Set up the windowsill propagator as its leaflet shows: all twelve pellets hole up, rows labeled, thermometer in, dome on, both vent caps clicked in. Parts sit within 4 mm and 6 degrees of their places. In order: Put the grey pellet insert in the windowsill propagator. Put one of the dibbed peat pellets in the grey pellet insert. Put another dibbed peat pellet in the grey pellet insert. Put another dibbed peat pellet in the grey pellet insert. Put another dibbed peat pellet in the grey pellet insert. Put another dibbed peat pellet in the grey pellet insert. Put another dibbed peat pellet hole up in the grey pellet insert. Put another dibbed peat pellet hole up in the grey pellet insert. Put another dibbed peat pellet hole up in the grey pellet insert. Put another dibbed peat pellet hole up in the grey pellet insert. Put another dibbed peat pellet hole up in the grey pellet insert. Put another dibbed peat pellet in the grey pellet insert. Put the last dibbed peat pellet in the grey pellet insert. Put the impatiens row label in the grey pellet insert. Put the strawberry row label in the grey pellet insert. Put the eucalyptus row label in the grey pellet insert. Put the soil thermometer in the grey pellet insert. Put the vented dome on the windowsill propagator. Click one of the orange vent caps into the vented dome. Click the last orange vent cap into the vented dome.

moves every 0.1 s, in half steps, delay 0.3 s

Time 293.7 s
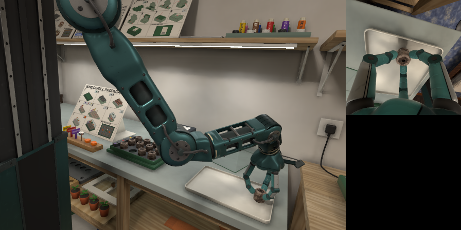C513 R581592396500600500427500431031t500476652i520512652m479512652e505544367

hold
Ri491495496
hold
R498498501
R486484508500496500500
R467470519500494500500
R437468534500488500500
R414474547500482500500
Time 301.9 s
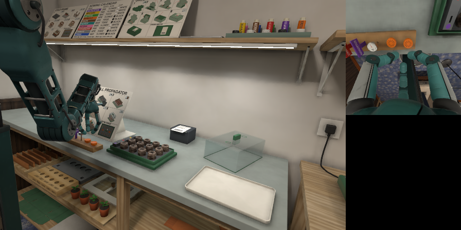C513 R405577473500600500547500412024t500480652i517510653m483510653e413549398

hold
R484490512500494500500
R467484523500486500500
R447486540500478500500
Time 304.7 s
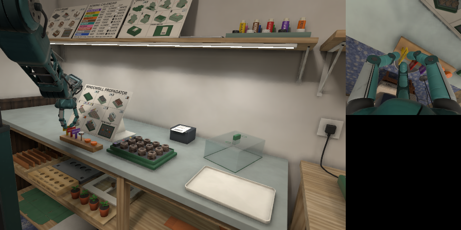C513 R365582501500600500587500451020t500482652i516509653m484509653e396521429

Rt500501500i499499500m501499500
Rt500504499i495497498m505497498
Rt500504501i497498501m503498501
Rt500503501
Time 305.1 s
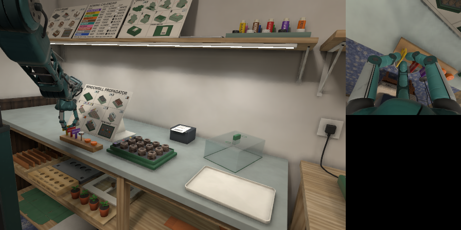C513 R365584501500600500587500451014t500484652i513507652m487507651e396521429

Ri498499502m502499502
Rt500498500i496498500m504498500
Ri495497500m505497500
Ri495497499m505497499
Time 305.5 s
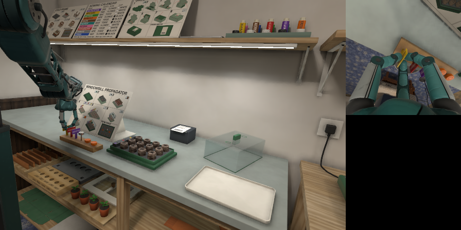C513 R365584501500600500587500451008t500487653i510506652m490506652e396521429

Rt500505498i496498497m504498497
Rt500509497i492496495m508496495
Rt500512495i489494492m511494492
Rt500510496
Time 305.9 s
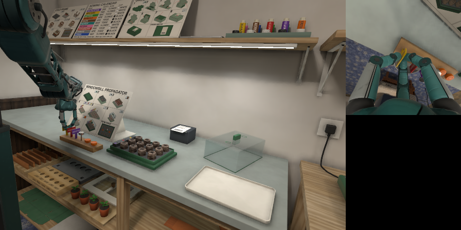C513 R365584501500600500587500451004t500485653i507504653m493504653e396521429

hold
Rm510494494
hold
R500498500
R500490500
R500480500
R500476500
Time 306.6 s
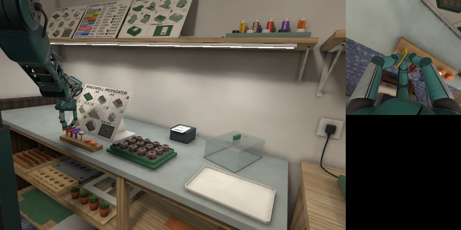C513 R365584501500600500587500451001t500489652i506504652m494504652e396521429

R502474499
R502458499
R509440499
R534428499
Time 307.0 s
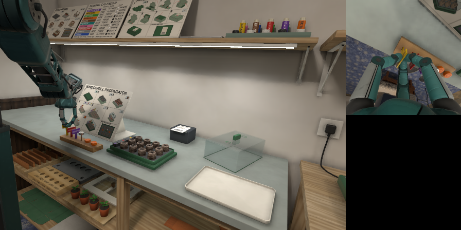C513 R365580501500600500587500451001t500489652i506504652m494504652e396521429

R565428497
R588438493
R600452493
R607476494
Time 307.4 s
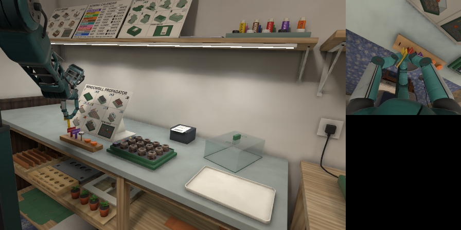C513 R369568501500600501587500451001t500489652i506504652m494504652e398522429

R612498493
R616510493497502499500
R616512493
R616510493
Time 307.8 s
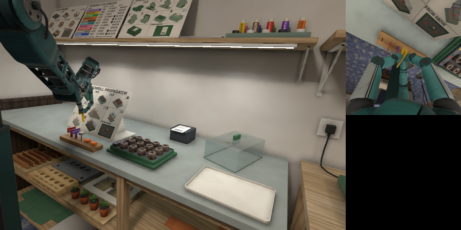C513 R390560500500600501587500451001t500489652i506504652m494504652e408524429

R616512493500502500500
R616512493
R614512494499502498500
R613512492
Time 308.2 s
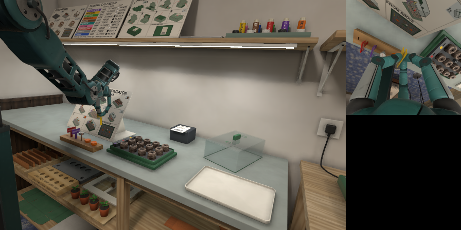C513 R414562499500600500587500451001t500489652i506504652m494504652e420525428

R613512492500502500500
R610512494
R598514494
R563530496
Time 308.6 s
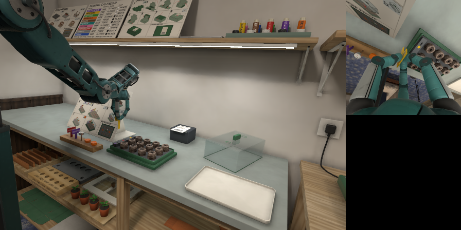C513 R438565497500600500586500449001t500489652i506504652m494504652e433522427

R525546499
R502536499
hold
hold
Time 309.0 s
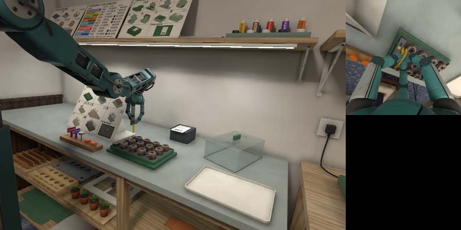C513 R455570496499600500586500449001t500489652i506504652m494504652e443517427

hold
hold
R500500500
hold
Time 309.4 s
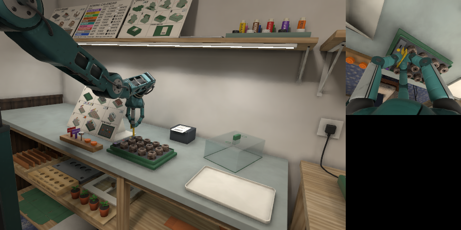C513 R455573496500600500586500449001t500489652i506504652m494504652e443517427

hold
R496500505502502503500
R492500507503504510500
R494504506
R498506504
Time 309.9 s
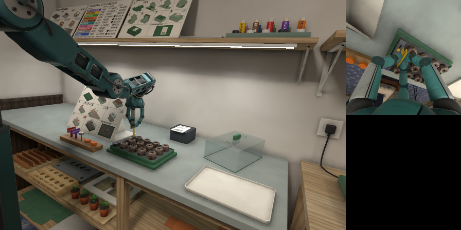C513 R455573496500600500586500449001t500489652i506504652m494504652e443517427

R498506501
R500506500
R500508500
R500506500
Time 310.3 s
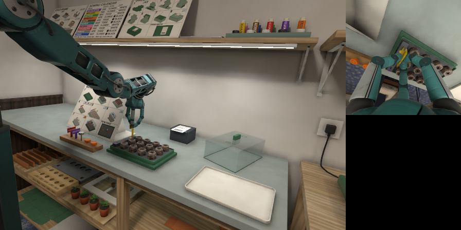C513 R454574497496600501585504447001t500489652i506504652m494504652e444516427

R500504500
hold
hold
hold
